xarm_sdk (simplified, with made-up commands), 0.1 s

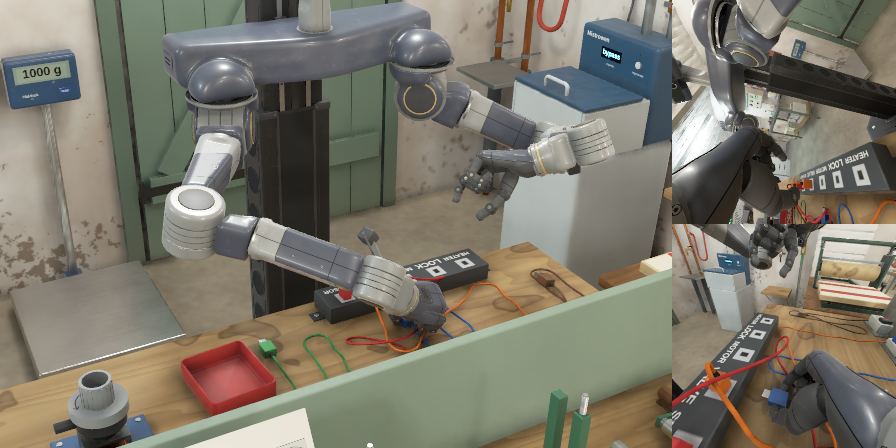R 422 -13 15, -51 5 -86, 9 100 1, 11, tips 16 26 125, 15 61 126, 7 43 74, -10 40 66, -22 39 59. L 350 155 165, 0 -66 -75, 90 33 -29, 25, tips 15 -19 124, 15 -74 126, 6 -44 74, -10 -40 66, -21 -39 59. Base. Camera 1516 -717 900, -78 40 -48, 46 89 0
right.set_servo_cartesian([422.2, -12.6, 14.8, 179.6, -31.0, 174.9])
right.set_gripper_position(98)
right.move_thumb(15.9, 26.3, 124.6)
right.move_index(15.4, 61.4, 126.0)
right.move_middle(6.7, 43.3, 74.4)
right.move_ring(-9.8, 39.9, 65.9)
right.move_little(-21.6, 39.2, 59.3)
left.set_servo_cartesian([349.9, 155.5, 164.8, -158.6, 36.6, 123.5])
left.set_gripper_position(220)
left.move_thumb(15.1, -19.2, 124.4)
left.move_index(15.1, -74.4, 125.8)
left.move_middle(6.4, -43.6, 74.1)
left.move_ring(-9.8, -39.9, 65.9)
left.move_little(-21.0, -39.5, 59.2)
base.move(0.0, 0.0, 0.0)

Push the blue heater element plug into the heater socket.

right.set_servo_cartesian([422.0, -12.6, 13.2, 179.6, -31.0, 174.9])
right.set_gripper_position(0)
right.move_thumb(15.4, 33.3, 123.1)
right.move_index(16.4, 54.0, 124.0)
right.move_middle(6.7, 43.3, 74.6)
right.move_ring(-9.9, 39.9, 65.9)
right.move_little(-21.0, 39.4, 58.9)
left.set_servo_cartesian([350.2, 155.7, 164.6, -158.6, 36.6, 123.4])
left.set_gripper_position(221)
left.move_thumb(14.9, -19.2, 124.4)
left.move_index(15.0, -74.2, 125.8)
left.move_middle(6.4, -43.7, 73.7)
left.move_ring(-9.8, -39.8, 65.8)
left.move_little(-21.5, -39.5, 58.6)
